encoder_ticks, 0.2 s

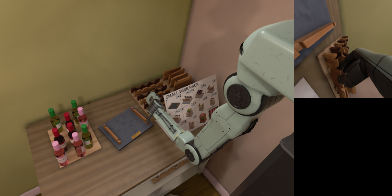R joints -6 4 82 -48 -44 2, 644 -80 62, 19 -70 -69, 98 20 7, 19, tips 19 37 149, 31 75 150, 8 75 150, -13 48 80. Torso joints 833. Base. Camera -141 429 1012, 63 -34 -70, -42 -91 6
1979,2096,2985,1505,1545,2074,19,19,37,149,31,75,150,8,75,150,-13,48,80,833,0,0,2048

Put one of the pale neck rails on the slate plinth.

1979,2100,2949,1481,1566,2107,14,19,39,149,31,73,150,8,73,149,-14,48,80,833,0,0,2048
